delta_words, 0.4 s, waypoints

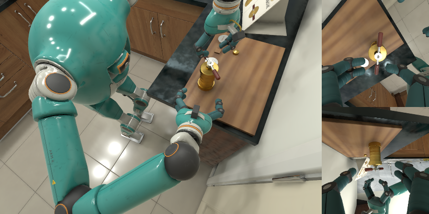R 73 447 246, 29 45 84, -95 1 33, 88, tips 0 -53 145, 12 52 147, -12 52 146. L 126 403 383, 1 100 0, -95 1 -31, 41, tips 0 30 130, 12 -28 131, -12 -28 131. Base. Camera 1407, -10 89 44, 99 11 0

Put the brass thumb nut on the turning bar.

R right 0 close 1t500500500i500500500m500500501 L right 3 up 8 away 4 open 2t500501502i500498502m500499502 B500500500
